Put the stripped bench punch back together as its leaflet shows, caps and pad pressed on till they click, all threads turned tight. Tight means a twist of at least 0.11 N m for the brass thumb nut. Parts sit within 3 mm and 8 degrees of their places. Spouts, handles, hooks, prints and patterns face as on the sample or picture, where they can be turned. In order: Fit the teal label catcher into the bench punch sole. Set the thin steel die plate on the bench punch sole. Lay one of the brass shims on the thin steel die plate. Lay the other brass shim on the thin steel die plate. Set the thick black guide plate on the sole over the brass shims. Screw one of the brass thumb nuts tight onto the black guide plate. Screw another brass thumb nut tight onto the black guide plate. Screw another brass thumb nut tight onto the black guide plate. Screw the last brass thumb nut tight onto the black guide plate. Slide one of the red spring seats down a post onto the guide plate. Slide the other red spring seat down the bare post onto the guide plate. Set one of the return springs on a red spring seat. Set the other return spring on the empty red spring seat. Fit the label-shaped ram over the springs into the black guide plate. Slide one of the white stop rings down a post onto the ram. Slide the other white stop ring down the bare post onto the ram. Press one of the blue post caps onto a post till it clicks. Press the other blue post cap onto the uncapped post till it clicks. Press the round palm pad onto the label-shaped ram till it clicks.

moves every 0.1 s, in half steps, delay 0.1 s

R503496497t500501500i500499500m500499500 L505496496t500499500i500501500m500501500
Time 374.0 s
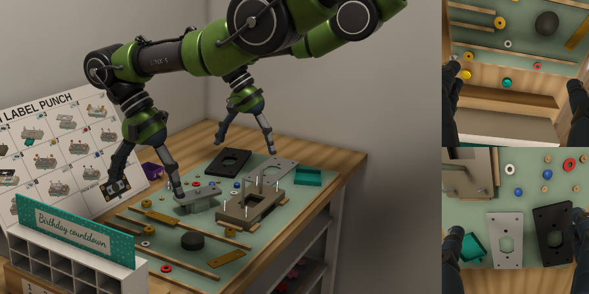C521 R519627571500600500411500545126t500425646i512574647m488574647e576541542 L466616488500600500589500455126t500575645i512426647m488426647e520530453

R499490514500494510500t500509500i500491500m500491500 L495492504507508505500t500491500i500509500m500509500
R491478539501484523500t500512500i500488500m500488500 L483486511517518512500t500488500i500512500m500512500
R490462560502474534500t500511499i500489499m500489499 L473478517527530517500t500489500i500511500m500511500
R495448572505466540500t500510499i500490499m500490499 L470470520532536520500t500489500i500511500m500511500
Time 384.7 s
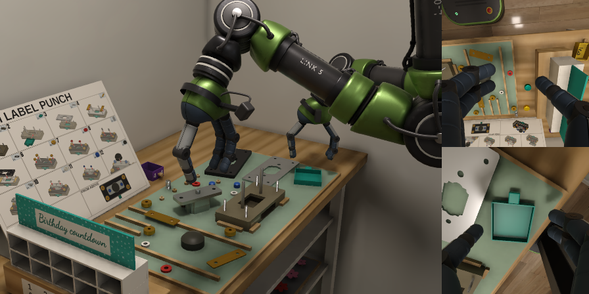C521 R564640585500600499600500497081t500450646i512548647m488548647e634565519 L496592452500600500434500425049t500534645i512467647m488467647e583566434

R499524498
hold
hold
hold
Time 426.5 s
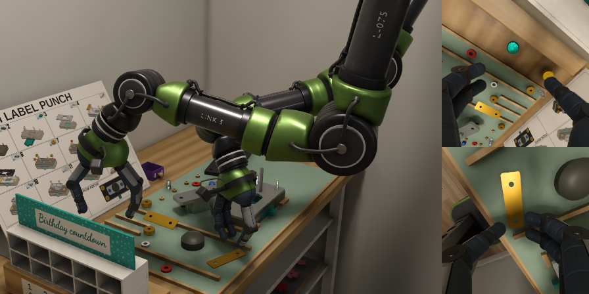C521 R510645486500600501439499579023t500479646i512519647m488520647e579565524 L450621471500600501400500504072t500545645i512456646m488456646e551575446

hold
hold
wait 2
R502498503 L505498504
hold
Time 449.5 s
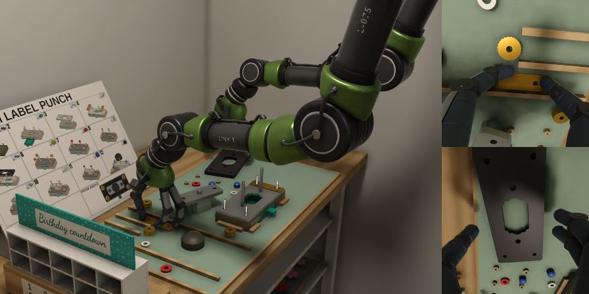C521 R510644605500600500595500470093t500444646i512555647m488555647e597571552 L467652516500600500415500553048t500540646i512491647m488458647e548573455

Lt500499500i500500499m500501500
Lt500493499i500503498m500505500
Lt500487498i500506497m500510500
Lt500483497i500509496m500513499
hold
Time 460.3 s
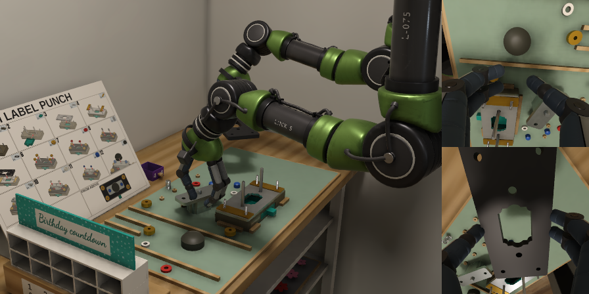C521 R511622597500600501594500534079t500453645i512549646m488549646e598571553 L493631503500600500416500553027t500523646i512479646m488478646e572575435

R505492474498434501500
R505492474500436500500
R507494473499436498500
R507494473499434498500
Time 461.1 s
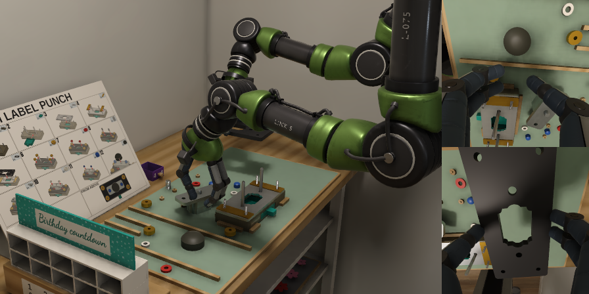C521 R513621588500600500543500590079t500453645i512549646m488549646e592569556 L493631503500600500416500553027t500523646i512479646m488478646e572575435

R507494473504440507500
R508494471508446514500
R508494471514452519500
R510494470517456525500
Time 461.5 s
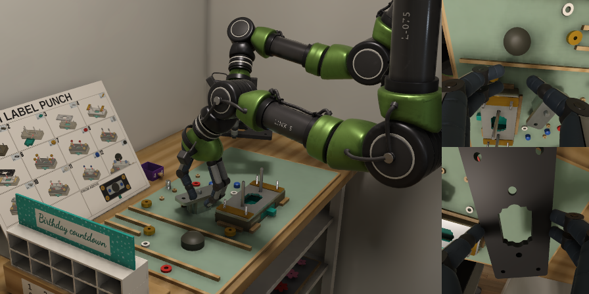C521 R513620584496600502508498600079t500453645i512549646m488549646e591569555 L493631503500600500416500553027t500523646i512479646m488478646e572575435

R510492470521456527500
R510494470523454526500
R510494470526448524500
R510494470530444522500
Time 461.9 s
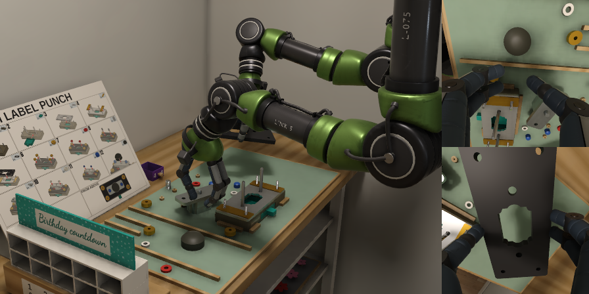C521 R514620579480597510483486597079t500453645i512549646m488549646e598572549 L493631503500600500416500554027t500523646i512479646m488478646e572575435

R508494471532440518500
R508494471534436517500
R508494471533432512500
R509496473534432510500
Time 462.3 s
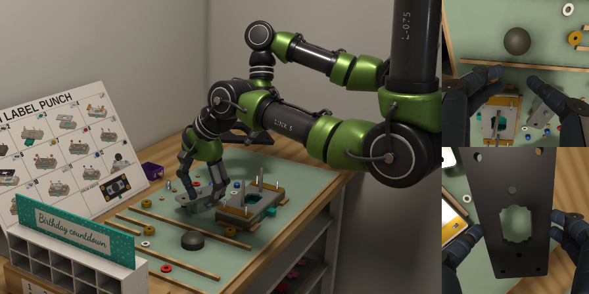C521 R515619575463591518454466582079t500452645i512549646m488549646e605574544 L493631503500600500416500553027t500523646i512479646m488478646e571575435

R507496481524450504500
hold
R502496496504492500500
hold
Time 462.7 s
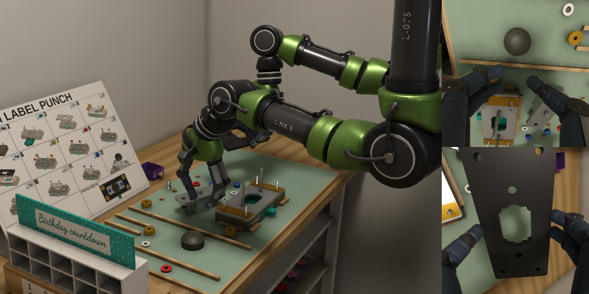C521 R516619571454587518433453558079t500452645i512549646m488549646e610575541 L493631503500600500416500553027t500523646i512479646m488478646e571575435

hold
R502496499501500502500
hold
hold
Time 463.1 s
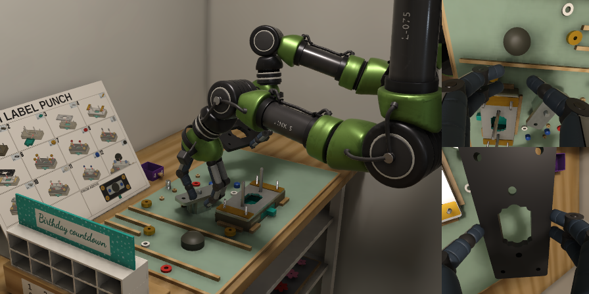C521 R516619571454587518433453557079t500452645i512549646m488549646e610575541 L493631503500600500416500553027t500523646i512479646m488478646e571575435

hold
R505496490512474500500
R506496482525446499500
R508494474535424495500
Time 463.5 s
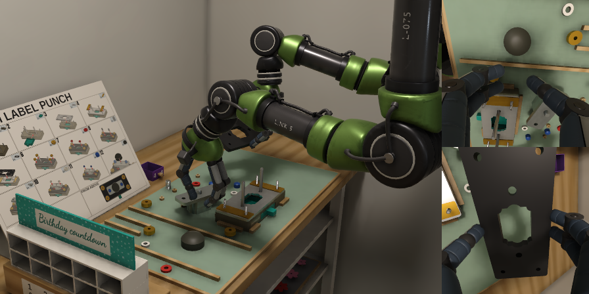C521 R516619571453586518431451554079t500452645i512549646m488549646e610575541 L493631503500600500416500553027t500523646i512479646m488478646e571575435

R508494474537418492500
R509494473537418487500
R507494473535420484500
R505492474532422480500
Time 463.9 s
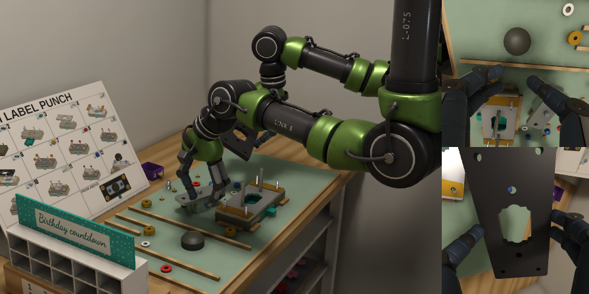C521 R517618567449585513415448507079t500452645i512549646m488549646e613575539 L493631503500600500416500553027t500523646i512479646m488478646e571575435

R505492474529424475500
R505492474527428472500
R505492474525432471500
R505492474522436470500
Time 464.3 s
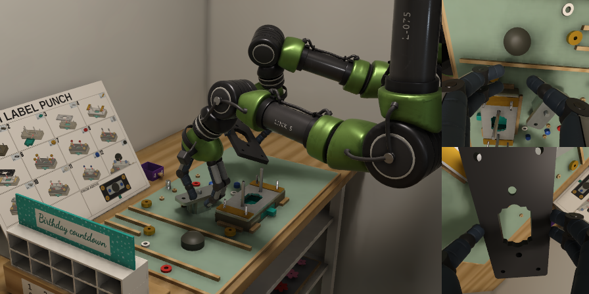C521 R518618562457590507416463460079t500452645i512549646m488549646e611575538 L493631503500600500416500553027t500523646i512479646m488478646e571575435

R504492472517438471500
R502492473515442470500
R502494473512446469500
R503494475509450469500
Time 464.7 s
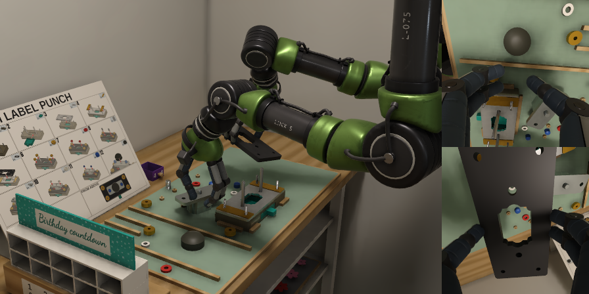C521 R518617558471596504433482428079t500452645i512549646m488549646e608575537 L493631503500600500416500553027t500523646i512479646m488478646e571575435

R503492475506452471500
R505492474503454470500
R504492472501456471500
R505494474500454477500
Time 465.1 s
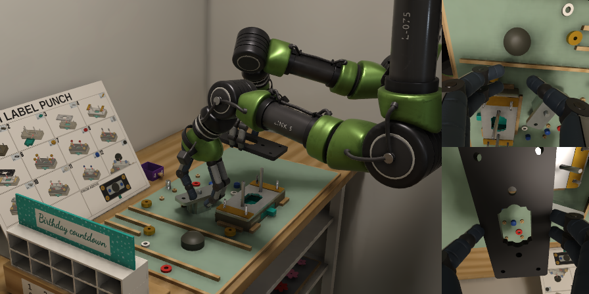C521 R519617553488599502455496411079t500452645i512549646m488549646e603574537 L493631503500600500416500553027t500523646i512479646m488478646e571575435

R505494474500448484500
R505494474499442491500
R507492473500438496500
R508492474500436500500
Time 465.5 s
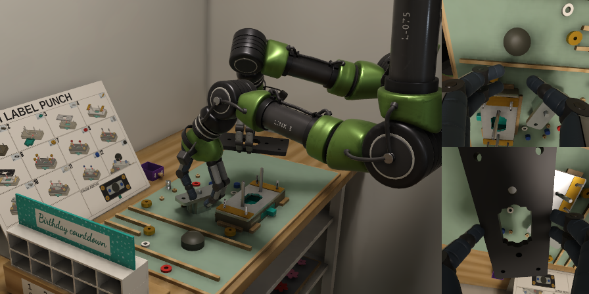C521 R519616549500600500483500401079t500452645i512549646m488549646e602574536 L493631503500600500416500554027t500523646i512479646m488478646e571575435

R508494474500436500500
R507494473500434500500
R507494473500434500500
R508494474499434503500
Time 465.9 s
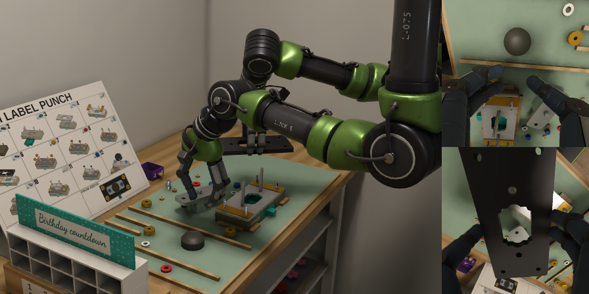C521 R520615544501600500521500402079t500452645i512549646m488549646e608575535 L493631503500600500416500554027t500523646i512479646m488478646e571575435

R508494474499436503500
R508494474500436500500
R507494473500436500500
R507500473500436500500
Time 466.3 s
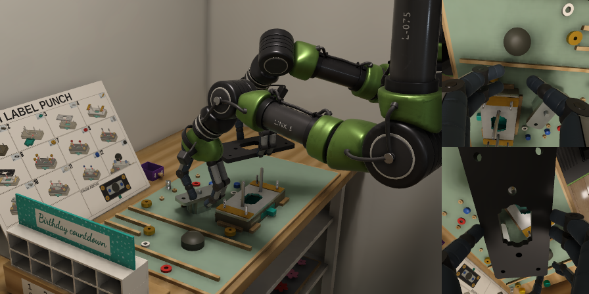C521 R521615540500600500557500418079t500452645i512549646m488549646e615575536 L493631503500600500416500554027t500523646i512479646m488478646e571575435

R506510475499438503500
R506538482498454501500
R504560488498472501500
R504564495500488500500
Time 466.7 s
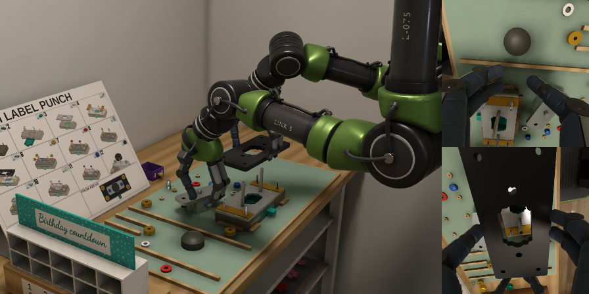C521 R522617536500600500582500443079t500452645i512549646m488549646e621575537 L493631503500600500416500554027t500523646i512479646m488478646e571575435

R502550499
R502528499
hold
hold
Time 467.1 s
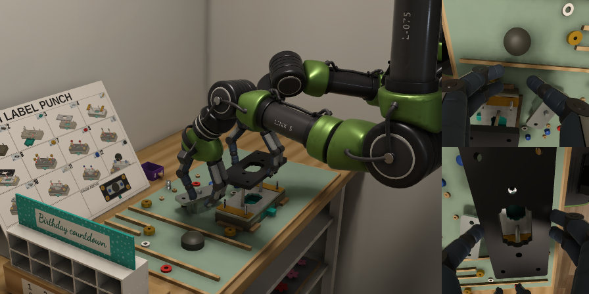C521 R522627535500600500585500447079t500452645i512549646m488549646e622575537 L493631503500600500416500553027t500523646i512479646m488478646e571575435

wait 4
R503496501
hold
hold
R501502502
R501506502499498498500
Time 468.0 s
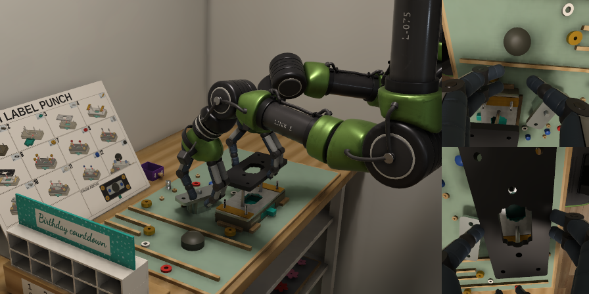C521 R522627535500600500585500447079t500452645i512549646m488549646e623575537 L493631503500600500416500553027t500523646i512479646m488478646e571575435

R501512502
R501512502
R502514499
R502512499
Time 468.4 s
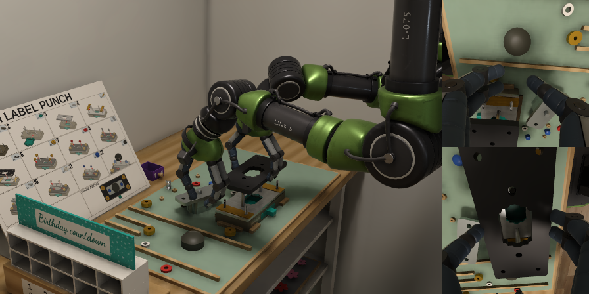C521 R522630536501600500585499448079t500452645i512549646m488549646e622575537 L493631503500600500416500553027t500523646i512479646m488478646e571575435

R502508499
hold
hold
hold
R502508499
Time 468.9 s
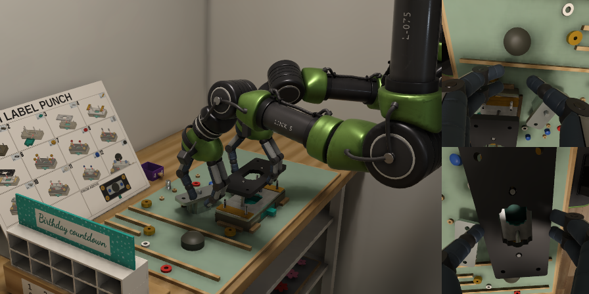C521 R522631536501600500585499448079t500452645i512549646m488549646e622575537 L493631503500600500416500554027t500523646i512479646m488478646e571575435

R502522499
R502532499
R502534499
R503528501
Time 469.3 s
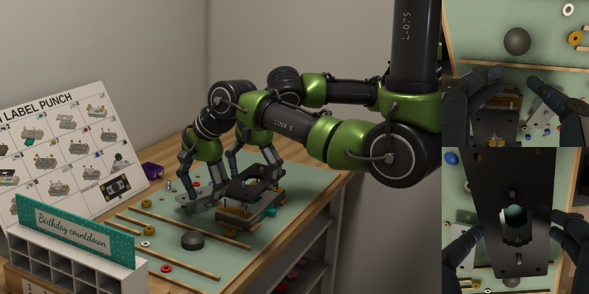C521 R522636536501600500585499448079t500452645i512549646m488549646e622575537 L493631503500600500416500553027t500523646i512479646m488478646e571575435

R503522501
R502522499
R502526499
R502524499
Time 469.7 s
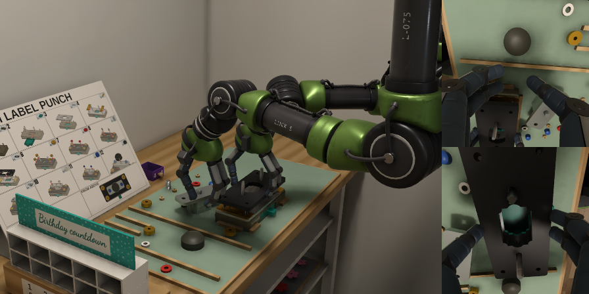C521 R522640536501600500585499448079t500452645i512549646m488549646e622575537 L493631503500600500416500553027t500523646i512479646m488478646e571575435

R502520499
R502510499
hold
hold
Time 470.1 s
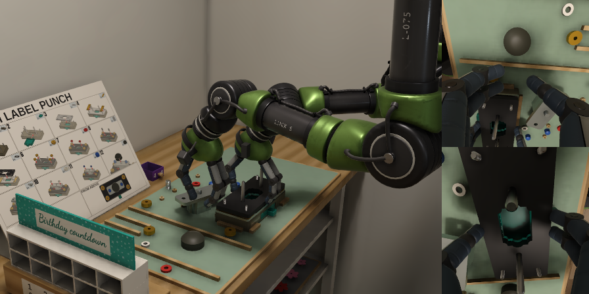C521 R522644536501600500585499448079t500452645i512549646m488549646e621575537 L493631503500600500416500553027t500523646i512479646m488478646e571575435

hold
R503498501t500520498i500483499m500483499
Rt500500499i500500501m500500501
Rt500499500i500501500m500501500
Rt500498500i500503500m500503500
R502500499t500497501i500503500m500503500
Rt500494501i500505500m500505500
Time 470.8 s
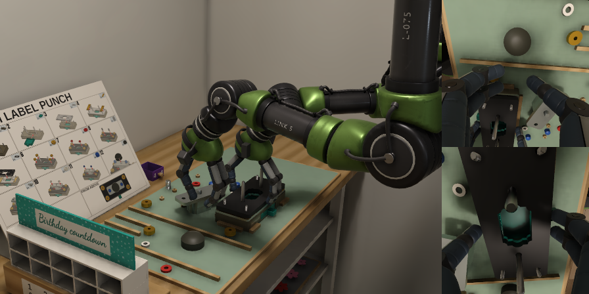C521 R522644536501600500585499448085t500449645i512552647m488552647e621575537 L493631503500600500416500553027t500523646i512479646m488478646e571575435

Ri500503500m500503500
Rt500498500i500501500m500501500
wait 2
R502484499 L494502509500494500500
R504470502t500505500i500496500m500496500 L484504519500488500500
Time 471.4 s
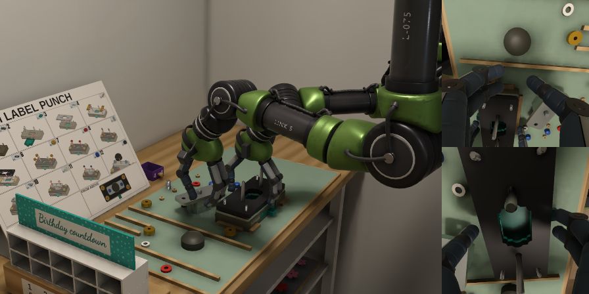C521 R522644536501600500585499448093t500445645i512555647m488555647e621575537 L493631503500600500416500554027t500523646i512479646m488478646e571575435

R508458514500504500500t500513500i500488500m500488500 L467508534500480500500
R516454530500508500500t500513500i500488500m500488500 L454512547500472500500
R528456551500512500500t500512500i500488500m500488500 L438518563500464500500
R538460570500514500500t500512500i500488500m500488500 L427522577501456502500
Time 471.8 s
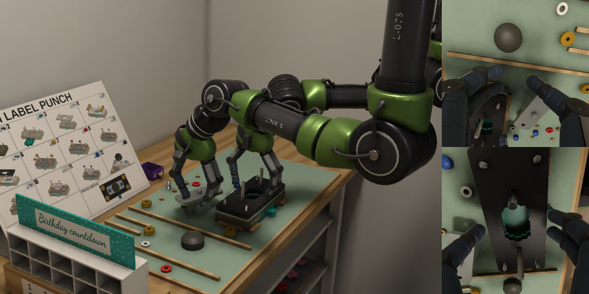C521 R523638538501600500584499446073t500455645i512545647m488545647e623575537 L488632508501600500411501545027t500523646i512479646m488478646e566575440

R548470590500518500500t500512500i500488500m500488500 L416524586499450503500
R553476603500522500500t500512500i500488500m500488500 L411524592499446503500
R558480610500524500500t500511500i500488500m500488500 L411524592501446502500
R559482612503524501500t500504499i500497499m500497499 L415522587501448502500
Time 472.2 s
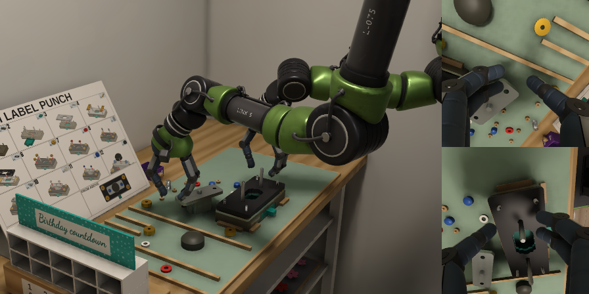C521 R530633552501600499579499438045t500469645i512532647m488532647e630575536 L475637521501600500402501518027t500523646i512479646m488478646e551574456

R559482612503524501500t500515496i500488497m500488497 L426518575501454502500
R561484612503524501500t500502500i500498500m500498500 L440516560500464500500
R561482612502524499500t500512497i500490498m500490498 L464520536500476500500
R561484612502524499500t500496502i500501501m500501501 L484524517
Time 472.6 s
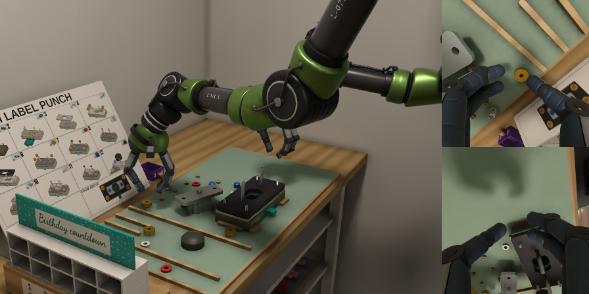C521 R539630571500600499569499428023t500481643i512521645m488521645e634574532 L461641535501600500400501491027t500523646i512479646m488478646e535565474

R559482612502524499500i500501501m500501501 L498520504
R558482610503524501500
R555486602503522501500
R551492595502520499500
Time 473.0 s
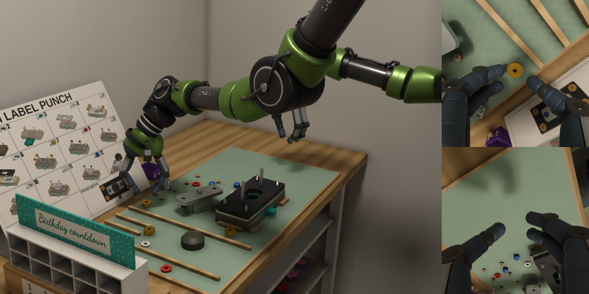C521 R549627590500600499558499419026t500478645i512521646m488521646e632574529 L459644538501600500401501485027t500523646i512479646m488478646e531562479

R541502578502516499500
R533510562502514499500
R520520537
R510526517
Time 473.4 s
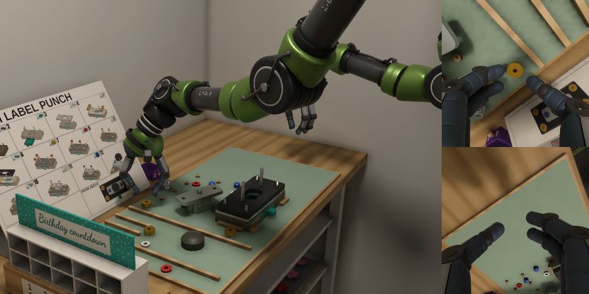C521 R557627605500600499549500413027t500477645i512522646m488522646e628575530 L459644538500600500401500485027t500523646i512479646m488478646e531562479

R504520502
hold
hold
hold
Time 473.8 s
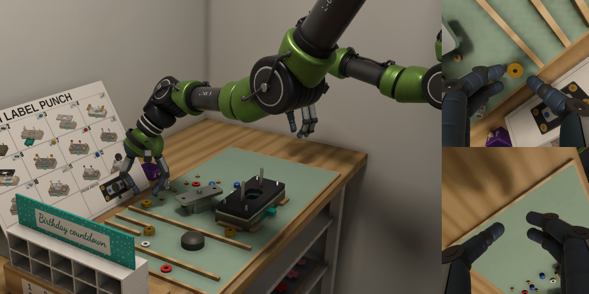C521 R558631607500600500548500412027t500477645i512522646m488522646e627575530 L459644538500600500401500485027t500523646i512479646m488478646e531562479

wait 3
R499498498
hold
hold
L501510497
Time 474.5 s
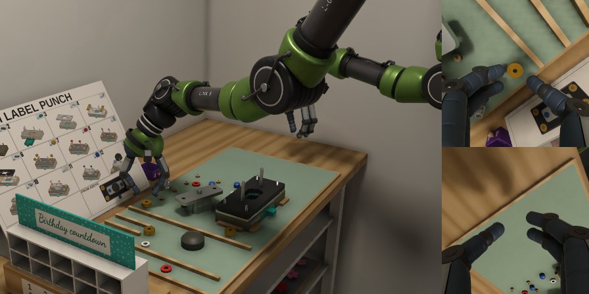C521 R558631607500600500548500412027t500477645i512522646m488522646e627575530 L459644538500600500401500485027t500523646i512479646m488478646e531562479

L501520497
L501532497
L499534498501500502500
L501530497
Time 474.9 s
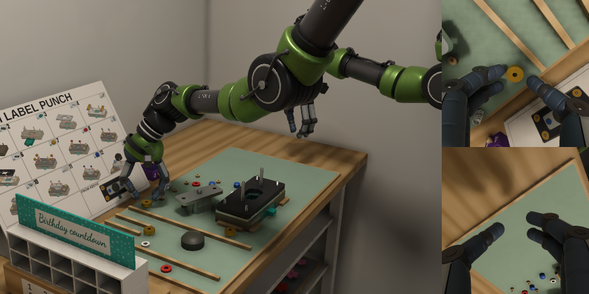C521 R558631607500600500548500412027t500477645i512522646m488522646e627575530 L459648537501600500401501485027t500523646i512479646m488478646e530561479

L502522499
L502512499
L502504499
hold
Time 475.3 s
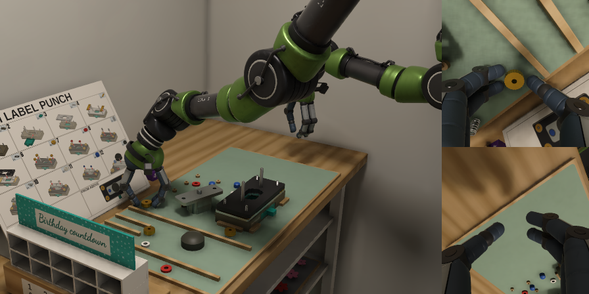C521 R558631607500600500548500412027t500477645i512522646m488522646e627575530 L459652538500600500401500485027t500523646i512479646m488478646e529560481

Lt500495500i500504500m500503500
Lm500504500
Lt500494500i500505500m500504500
Lt500494500i500505500m500504500
Lt500499499i500500501m500504500
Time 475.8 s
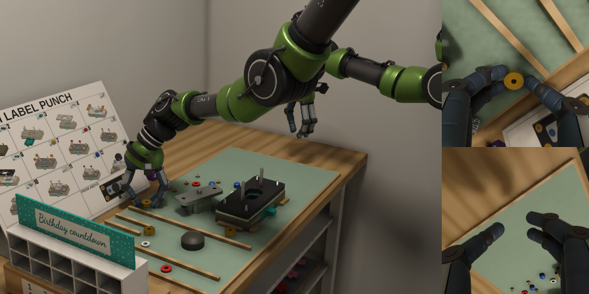C521 R558631607500600500548500412027t500477645i512522646m488522646e627575530 L459652538500600500401500485019t500518646i512482647m488482646e529560481

Lt500500499i500499500m500504500
Lt500495498i500504498m500501499
Lt500489496i500507497m500504498
Lt500486495i500510497m500507497
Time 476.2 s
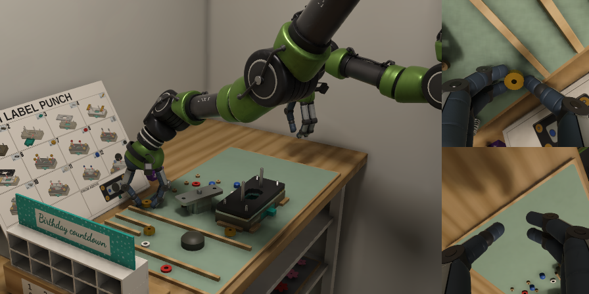C521 R558631607500600500548500412027t500477645i512522646m488522646e627575530 L459652538500600500401500485017t500517645i512483646m488483646e529560481

hold
Lt500489496i500510497m500509497
hold
Lt500489496i500511496
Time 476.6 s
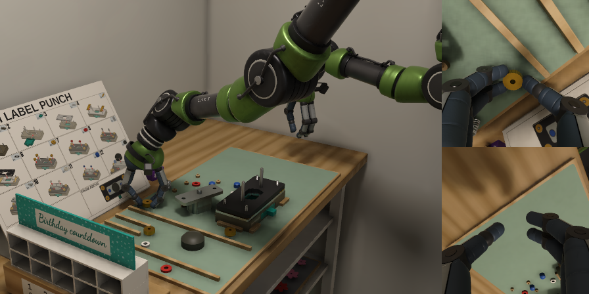C521 R558631607500600500548500412027t500477645i512522646m488522646e627575530 L459652538500600500401500485015t500515645i512483647m488483646e529560481

hold
Lt500488496
Lm500510497
hold
L501490497
L501476497
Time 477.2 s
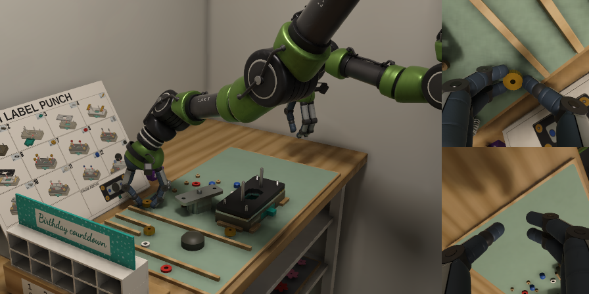C521 R558631607500600500548500412027t500477645i512522646m488522646e627575530 L459652538500600500401500485015t500515645i512483647m488483646e529560481

L510456494500496500500
L529440487500492500500
L560436475500482500500
L597444462500472500500
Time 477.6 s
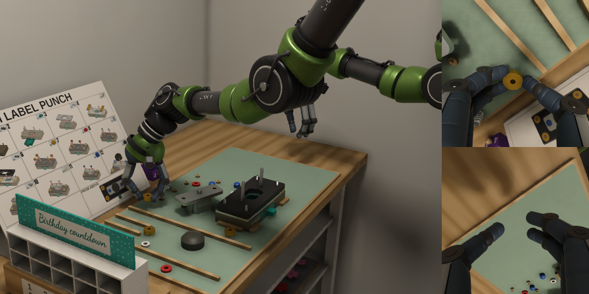C521 R558631607500600500548500412027t500477645i512522646m488522646e627575530 L460646537500600500401500484015t500515645i512483647m488483646e532563478

L623454451500464500500
L636460446500460500500
L640462445499458498500
L640462445499458498500
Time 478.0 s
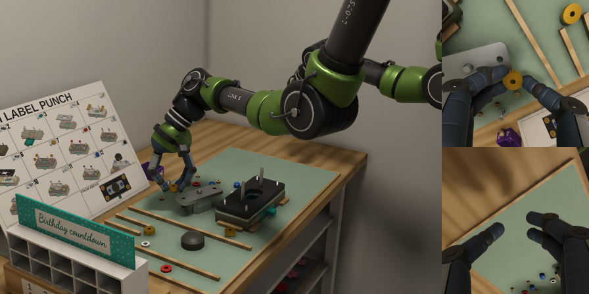C521 R558631607500600500548500412027t500477645i512522646m488522646e627575530 L478637530499600501406500466015t500515645i512483647m488483646e546571466

L640462445499458498500
L635464446499460498500
L626466449499462498500
L608472455499468498500
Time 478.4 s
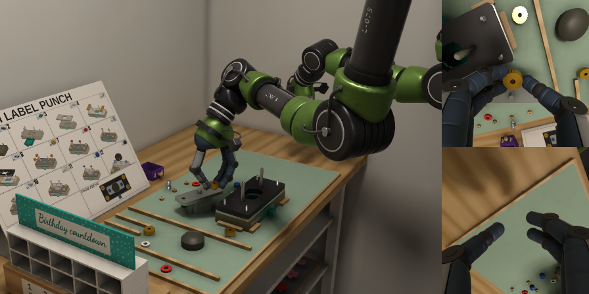C521 R558631607500600500548500412027t500477645i512522646m488522646e627575530 L501631521499600501417500444015t500515645i512483647m488483646e557574454

L581484467499476498500
L549504480499484498500
L522516489
L507514496
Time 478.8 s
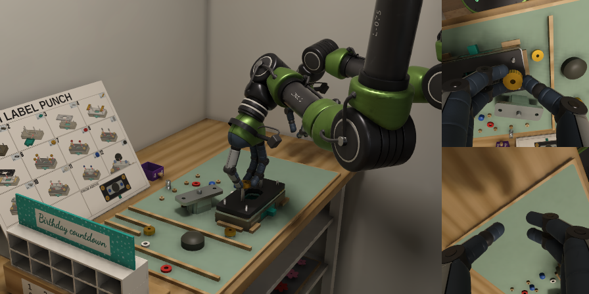C521 R558631607500600500548500412027t500477645i512522646m488522646e627575530 L517628515500600500427500432015t500515645i512483647m488483646e562575447

hold
hold
hold
L501512497502500499500
